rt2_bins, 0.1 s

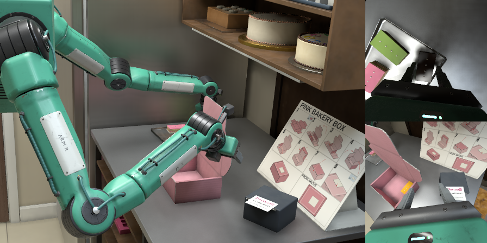R 628 -142 201, 53 56 -64, 74 -67 2, 66. L 761 474 33, 17 12 -98, 56 -83 -1, 53. Base. Camera 175 -1440 794, 22 91 -34, 97 -22 5

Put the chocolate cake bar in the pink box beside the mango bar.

0 128 128 128 128 128 128 102 128 128 126 128 128 128 132 128 128 128
